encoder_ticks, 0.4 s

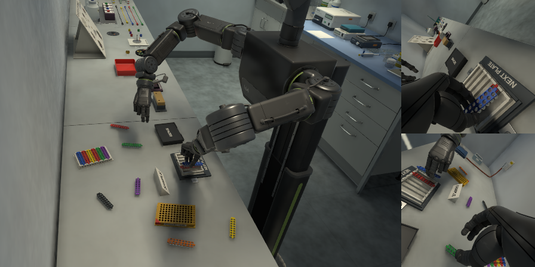R joints 91 74 -116 111 112 -37 -51, 429 -262 127, 0 0 -100, 34 94 0, 23, tips 13 22 104, 20 57 106, 5 57 105, -8 34 56, -18 33 50. L joints 91 15 -136 121 12 -27 59, 318 -36 54, 17 -1 -98, 6 100 0, 12, tips 13 -27 104, 20 -52 105, 5 -52 105, -8 -35 47, -18 -35 43. Torso joints 828. Base. Camera 709 784 810, -37 -74 -56, -92 37 12
3082,2891,724,3308,3318,1625,1463,23,13,22,104,20,57,106,5,57,105,-8,34,56,-18,33,50,3087,2222,495,3427,2190,1736,2723,12,13,-27,104,20,-52,105,5,-52,105,-8,-35,47,-18,-35,43,828,0,0,2048

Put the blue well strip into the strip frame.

3081,2891,724,3308,3318,1625,1462,23,13,22,104,20,57,106,5,58,105,-8,34,55,-18,33,49,3083,2218,492,3416,2188,1751,2717,0,15,-41,100,19,-44,102,5,-45,102,-8,-35,47,-18,-35,42,828,0,0,2048
